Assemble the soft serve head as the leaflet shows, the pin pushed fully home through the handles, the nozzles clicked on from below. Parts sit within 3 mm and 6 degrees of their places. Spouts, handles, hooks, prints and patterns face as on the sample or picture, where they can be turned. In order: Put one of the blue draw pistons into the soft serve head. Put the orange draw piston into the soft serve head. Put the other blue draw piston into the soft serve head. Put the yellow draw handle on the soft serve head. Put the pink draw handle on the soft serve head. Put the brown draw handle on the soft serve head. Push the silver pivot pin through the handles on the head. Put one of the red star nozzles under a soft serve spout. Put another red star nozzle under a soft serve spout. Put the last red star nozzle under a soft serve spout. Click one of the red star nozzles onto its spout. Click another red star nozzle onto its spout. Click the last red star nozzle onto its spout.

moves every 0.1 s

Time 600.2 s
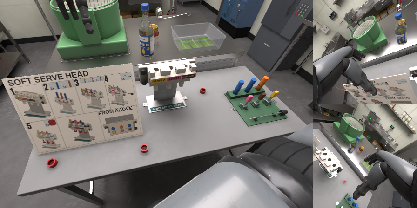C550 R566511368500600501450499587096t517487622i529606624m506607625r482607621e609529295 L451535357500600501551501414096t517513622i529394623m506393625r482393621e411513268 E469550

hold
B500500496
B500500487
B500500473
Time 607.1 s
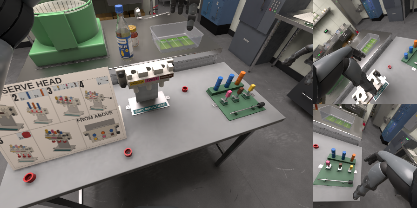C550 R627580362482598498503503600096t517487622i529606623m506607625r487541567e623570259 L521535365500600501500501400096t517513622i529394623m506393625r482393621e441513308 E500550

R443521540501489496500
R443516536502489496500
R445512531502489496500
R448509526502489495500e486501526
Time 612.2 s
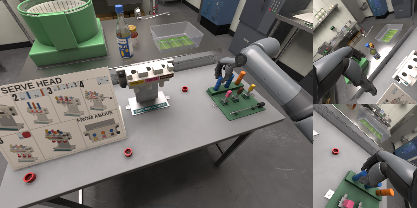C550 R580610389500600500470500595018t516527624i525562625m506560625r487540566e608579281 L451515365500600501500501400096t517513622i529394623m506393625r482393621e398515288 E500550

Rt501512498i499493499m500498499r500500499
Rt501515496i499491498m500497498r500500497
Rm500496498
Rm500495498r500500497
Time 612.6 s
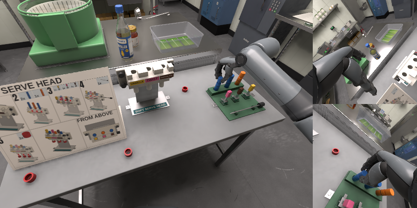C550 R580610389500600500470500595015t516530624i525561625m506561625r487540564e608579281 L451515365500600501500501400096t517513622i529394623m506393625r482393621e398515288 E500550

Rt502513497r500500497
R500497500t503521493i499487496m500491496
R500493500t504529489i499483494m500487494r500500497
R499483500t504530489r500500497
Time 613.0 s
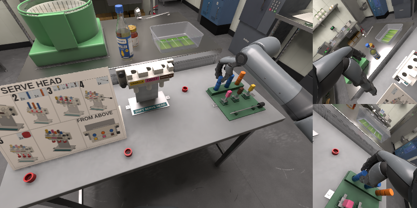C550 R580609389500600500470500595014t516530623i525561625m506560624r487540561e608579281 L451515365500600501500501400096t517513622i529394623m506393625r482393621e398515288 E500550

R497473500i499483493m500487494
R490463499t504529488i499486494m500485493r500501497
R480457498i499488495m500483492
R472455497500500499500
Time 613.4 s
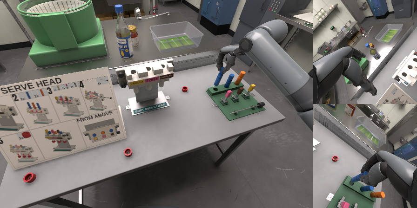C550 R575594389500600500470500595009t516533623i524553623m506563625r487541558e608574285 L451515365500600501500501400096t517513622i529394623m506393625r482393621e398515288 E500550

R467457495t504529488i499493497m500480490r500501499
R465460492t504529487i499493497
R463462491t505533485i499491496m500477488r500501499
R461464490t505536482i499489495m500476487
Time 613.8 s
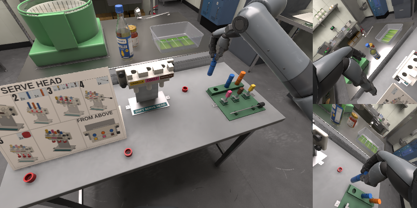C550 R560576386501600500470500595008t517534623i524553623m506564625r486542557e604569292 L451515365500600501500501400096t517513622i529394623m506393625r482393621e398515288 E500550

R459466489m500475486
R458468489t505537481i499487495m500474486
R457470488500499500500i499488495
R457472487
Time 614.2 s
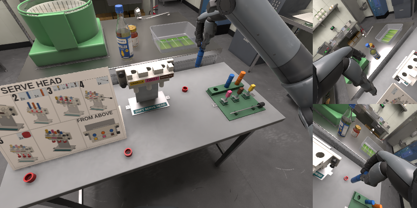C550 R542562382501600500470500595007t516534623i524552623m506563625r486543556e597563300 L451515365500600501500501400096t517513622i529394623m506393625r482393621e398515288 E500550

R456473486t505533484i499491496m500475487e480483517
R454474486t504529487i499493497m500477488
R454477486t504533485i499491496m500475487
R453480485t505537482i499489495m500474486
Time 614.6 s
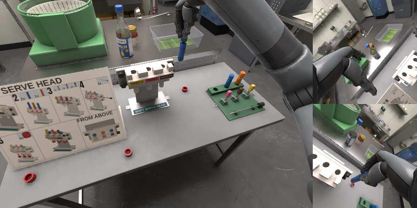C550 R521551376501600500469500595008t516534623i524552623m506563625r486543556e586556307 L451515365500600501500501400096t517513622i529394623m506393625r482393621e398515288 E500550

R452482484m500474485
R451485483t504530487i499493497m500477488r500501500
R451489483t504529487
R451496482t503526489i500495498m500478489
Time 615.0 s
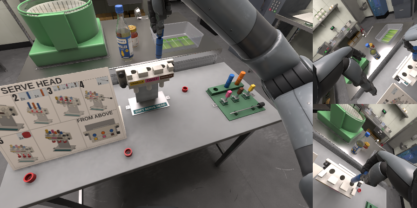C550 R500545369500600500469500595008t516534623i524552623m506564626r486543556e573550313 L451515365500600501500501400096t517513622i529394623m506393625r482393621e398515288 E500550

R451503481
R459511484t503529487i500493497m500477487
R471517488t503528488i500494497m500477488
R484517493t504530487i499493497m500476487
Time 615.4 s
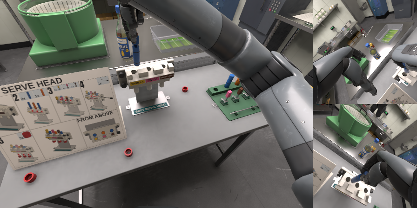C550 R482549362501600500469500595008t516534623i524552623m506564626r486543556e562550315 L451515365500600501500501400096t517513622i529394623m506393625r482393621e398515288 E500550

R493511497
R498505499
hold
hold
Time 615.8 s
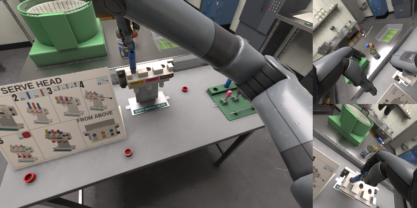C550 R480552361500600500469500595008t516534623i524552623m506564625r486543556e561552315 L451515365500600501500501400096t517513622i529394623m506393625r482393621e398515288 E500550

R500501500501500499500
R499502499502500499500
R498504499503500498500
R497506499504500497500
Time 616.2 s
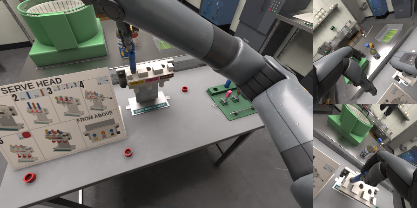C550 R479553361502600502469498595008t516534623i524552623m506564625r486543556e561552315 L451515365500600501500501400096t517513622i529394623m506393625r482393621e398515288 E500550

R497507499504500497500
R497508500
R499509500501500499500
R500510500
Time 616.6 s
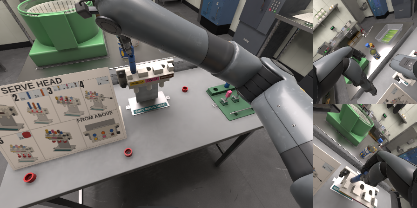C550 R478556361505600506469495595008t516534623i524552623m506564625r486543556e561553315 L451515365500600501500501400096t517513622i529394623m506393625r482393621e398515288 E500550

R501514500e506504499
R501521500t503533485i499492497m500474485
R501526501t504536482i499490496m500472484
R500530503
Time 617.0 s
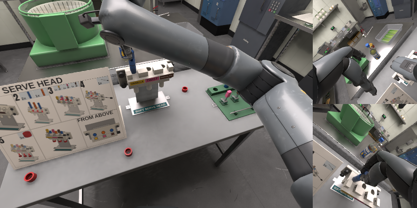C549 R478561361505600508469494595007t516534623i524552623m506563625r486543556e562555315 L451515365500600501500501400096t517513622i529394623m506393625r482393621e398515289 E500550

R500530503t506538481i499485493m500477489
R501530502
R501528502
R501527502
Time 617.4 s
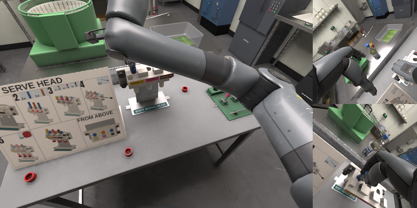C549 R478569361505600508469494595006t515534623i524549622m506564625r486543556e564560314 L451515365500600501500501400096t517513622i529394623m506393625r482393621e398515289 E500550

R501523502
R502519502
R501517502498500500500
hold
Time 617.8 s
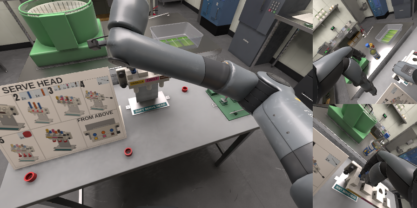C549 R478571362505599509469493595003t515536622i523545621m506566626r486543556e564561314 L451515365500600501500501400096t517513622i529394623m506393625r482393621e398515289 E500550

R501516503
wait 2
R501518503
R501520503
R501521503
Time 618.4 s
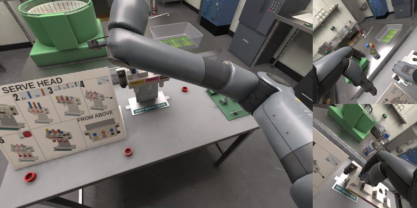C549 R478571362505599509469493595003t515536622i523545621m506566625r486543556e564562314 L451515365500600501500501400096t517513622i529394623m506393625r482393621e397515290 E500550

R501523503
hold
hold
R501524504
R501526504
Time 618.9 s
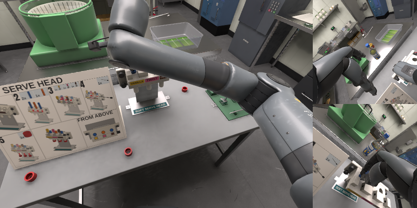C549 R478572362505599510469492595003t515537622i523545621m506567625r486543556e565562314 L451515365500600501500501400096t517513622i529394623m506393625r482393621e397515290 E500550

R501528504
R501529504
hold
hold
R501527504t504518493i500496498m500486496
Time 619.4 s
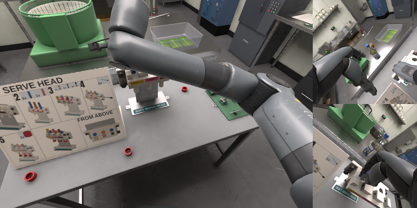C549 R478572362505599510469491595002t515537622i523545621m506567625r486543556e565562315 L451514365500600501500501400096t517513622i529394623m506393625r482393621e397515290 E500550

R501524504t500499500i500499500m500499500
R501519504i500501500m500500501
R501512503t500498500i500502500m500501500
R501504502t501497501i500503500m500501500
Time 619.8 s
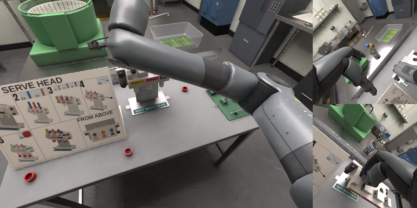C549 R478572361505600508469494595005t513537621i524547621m506570626r486543556e565562314 L451515365500600501500501400096t517513622i529394623m506393625r482393621e398515289 E500550

R501498501t501496501i500503500m500501499
R501496500t502488502i501517503m500507499r500498504
R500495500t503484502i502522503m500508499r500499505
R500496500t502487502i502527504m500505500r500499505
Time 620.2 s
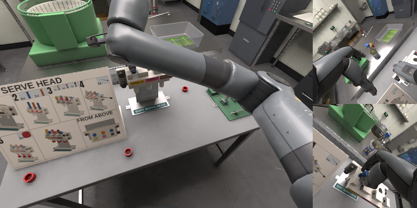C550 R478570360505600507469495595030t516524623i525564623m506577625r487542560e564561313 L451515365500600501500501400096t517513622i529394623m506393625r482393621e398515288 E500550

Rt501495501i502517502m500499500r500499506
Ri500505501m500496500
Ri500498500m500495500r500499504
R500500499r500499503
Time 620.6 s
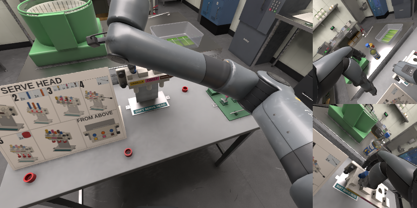C550 R478570360505600506469496595035t516522624i526573625m506573625r487541565e564561313 L451515365500600501500501400096t517513622i529394623m506393625r482393621e398515288 E500550

R500496499i500498500
R501490500
R505483503
R512480507
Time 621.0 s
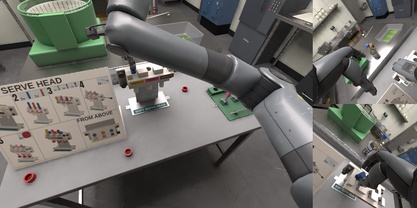C550 R480565361505600506469495595033t516522624i526571625m506572625r487540567e564559314 L451515365500600501500501400096t517513622i529394623m506393625r482393621e398515288 E500550

R528486513499500501500
R543496519e531501494
R549504520e537505490
R550507520499500501500
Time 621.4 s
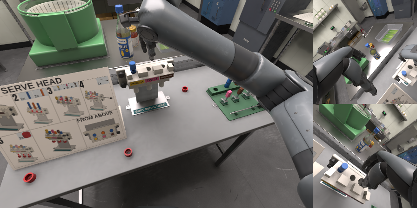C550 R498564369504600505469496595033t516522624i526571625m506572625r487540567e575559311 L451515365500600501500501400096t517513622i529394623m506393625r482393621e398515288 E500550

R549509518
R548510517
R548511517499500500500
R548512517
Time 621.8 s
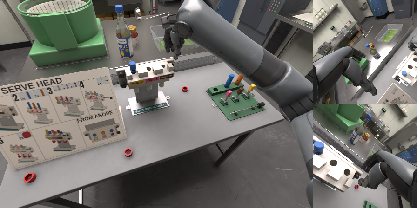C550 R520568376503600504469497595033t516522624i526571625m506572625r487540567e589563305 L451515365500600501500501400096t517513622i529394623m506393625r482393621e398515288 E500550

R549513517
R549514516
R549514516500500501500
R548514516
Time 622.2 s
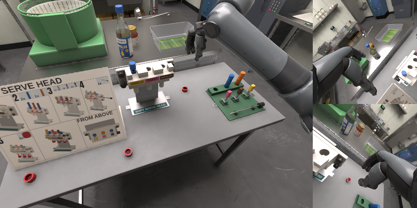C550 R541574383502600504469497595033t516522624i526571625m506572625r487540567e599566297 L451515365500600501500501400096t517513622i529394623m506393625r482393621e398515288 E500550

R548514515499500500500e517501485
R548515515e516498486
R548515515
R548516514500501501500
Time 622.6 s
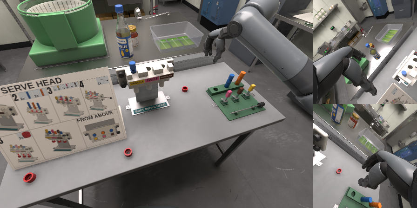C550 R563581390502600503469498595033t516522624i526571625m506572625r487540567e606566291 L451515365500600501500501400096t517513622i529394623m506393625r482393621e398515288 E500550

R548517514
R548518514
R548518513499500500500
R548519512
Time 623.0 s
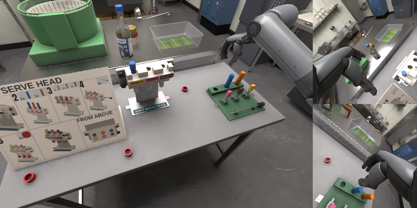C550 R584589395501600501469499595033t516522624i526571625m506572625r487540567e608566288 L451515365500600501500501400096t517513622i529394623m506393625r482393621e398515288 E500550

R547519512500500500500
R547520511
R545521508500500500500
R540521506499500501500
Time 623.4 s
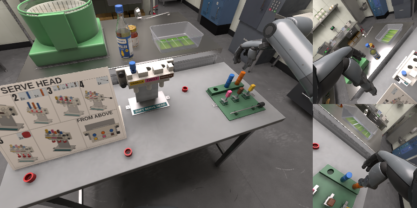C550 R604598399500600501469500595033t516522624i526571625m506572625r487540567e608566289 L451515365500600501500501400096t517513622i529394623m506393625r482393621e398515288 E500550

R529517503
R517511501
R508505500
hold
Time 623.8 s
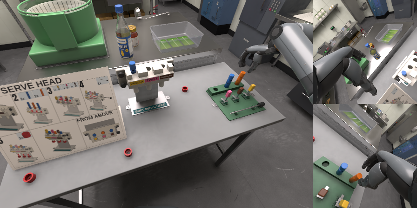C550 R611602399500600500469500595033t516522624i526571625m506572625r487540567e606566290 L451515365500600501500501400096t517513622i529394623m506393625r482393621e398515288 E500550

hold
hold
R500503499
R500505499500501500500
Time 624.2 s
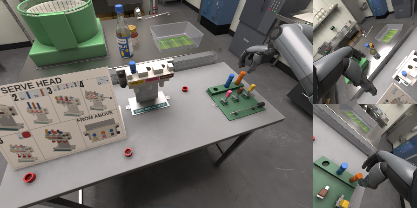C550 R611603399500600500469500595033t516522624i526571625m506572625r487540567e606567290 L451515365500600501500501400096t517513622i529394623m506393625r482393621e398515288 E500550

R500509499
R500512499500501500500
R500514499
R500513499t501503500i500497500m500497500
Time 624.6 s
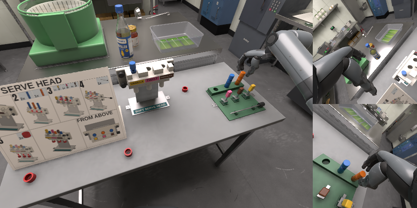C550 R611609399500600500470500596033t516522624i526571625m506572625r487540567e606569289 L451515365500600501500501400096t517513622i529394623m506393625r482393621e398515288 E500550

R499509500t501505500i500495500m500494500
R499505500
Rt500504500i500495500m500494500
Rt500504500i500495500m500494500
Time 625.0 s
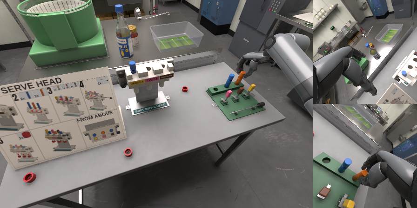C550 R611610399500600500470500595022t517527624i525566625m506565625r487540567e606570289 L451515365500600501500501400096t517513622i529394623m506393625r482393621e398515288 E500550

R500500500t500504500i500495500m500494500
Rt500504500i500495500m500494500
Rt500499500i500495500m500499500
Rt500504499i500498500m500498499r500500499
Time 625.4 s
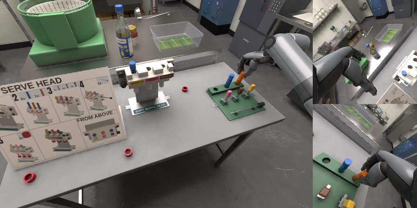C550 R611610399500600500470500595017t517527624i525561625m506561625r487540567e606570289 L451515365500600501500501400096t517513622i529394623m506393625r482393621e398515288 E500550

Rt501513496i500496498m500495497r500500498
R500496500t502526491i499491496m500489495r500500497
R500490500t503529489i499487495m500487494r500500497
R499478500t503528489i499486495m500486493r500500497
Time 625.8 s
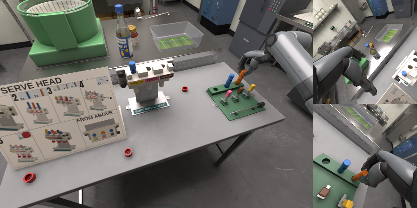C550 R611608399500600500470500596013t517531623i525561624m506560625r487540564e606569289 L451515365500600501500501400096t517513622i529394623m506393625r482393621e398515288 E500550

R496468501t503528489i499485495m500485493r500500497
R488458502t504529488r500500497e502482505
R480453502i499485494m500484492r500500497
R472453500t504530487i499484494r500500497
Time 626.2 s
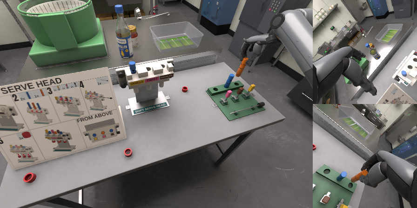C550 R604589400500600500470500596013t517531623i525561624m506560625r487540560e607563291 L451515365500600501500501400096t517513622i529394623m506393625r482393621e398515288 E500550

R466457497t504531487
R462461494t504533485i499483493m500483491r500501498
R459464492t505536483i498481492m500481490
R457468490t505537482m500480490
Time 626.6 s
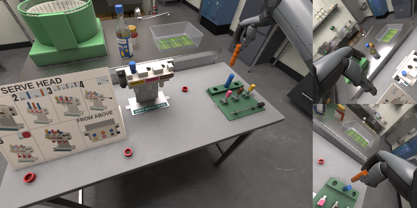C550 R587573397500600501471499596013t517532623i525561624m506560625r487541558e606559292 L451515365500600501500501400096t517513622i529394623m506393625r482393621e398515288 E500550

R454471488499499500500r500501499
R453474487
R452476486
R451478485
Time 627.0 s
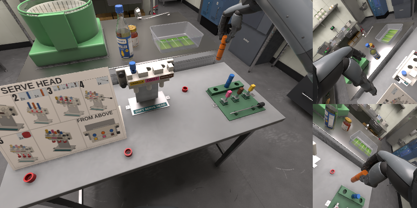C550 R566561392500600500470500595012t517532623i525561624m506560625r487542557e604557295 L451515365500600501500501400096t517513622i529394623m506393625r482393621e398515288 E500550

R451480485e491492509
R451482484500500500500
R450483483
R449485483
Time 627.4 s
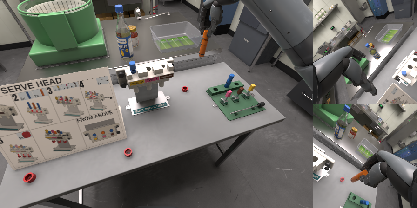C550 R544553385500600500470500595012t517532623i525561624m506560625r487542557e599554300 L451515365500600501500501400096t517513622i529394623m506393625r482393621e398515288 E500550

R450486483
R450488482
R449490481
R449491481
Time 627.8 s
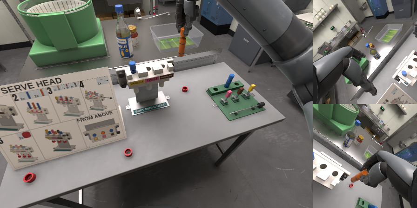C550 R522549377500600500470500595012t517532623i525561624m506560625r487542557e589551306 L451515365500600501500501400096t517513622i529394623m506393625r482393621e398515288 E500550

R449493480500499500500
R449496479
R451499480
R460506483
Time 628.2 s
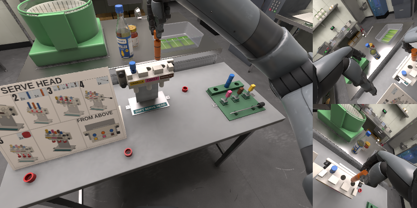C550 R500547369500600500469500595012t517532623i525561624m506560625r487542557e577549312 L451515365500600501500501400096t517513622i529394623m506393625r482393621e398515288 E500550

R471511487e487500504
R483511492
R494508497
hold
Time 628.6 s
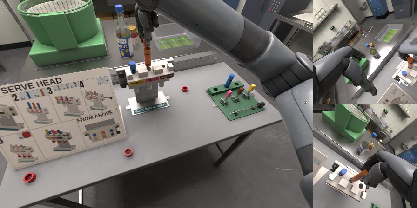C550 R493552366500600500469500595012t517532623i525561624m506560625r487542557e574550313 L451515365500600501500501400096t517513622i529394623m506393625r482393621e398515288 E500550

R500501500
hold
Rt506536483i498480492m500480489r500501499
hold
R501500499501500500500
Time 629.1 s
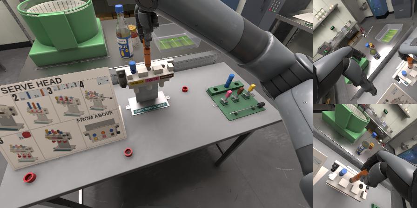C550 R493552366500600500469500595012t517532623i525561625m506560625r486543556e574550313 L451515365500600501500501400096t517513622i529394623m506393625r482393621e398515288 E500550

R501502499
R500504499502500501500
R500506499502500502500
R501508499502500501500
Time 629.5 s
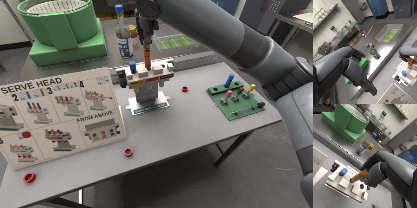C550 R493554366499600503469497595012t517532623i525561625m506560625r486543556e575552312 L451515365500600501500501400096t517513622i529394623m506393625r482393621e398515288 E500550

R501508499
R500509499
R500511500
R500514500
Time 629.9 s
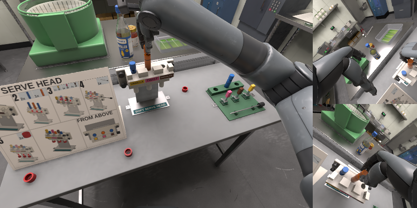C550 R494558366499600504469496595012t517532623i525561625m506560625r486543556e577554312 L451515365500600501500501400096t517513622i529394623m506393625r482393621e398515288 E500550

R500519500
R500522500
R500524501499500500500
R500524501
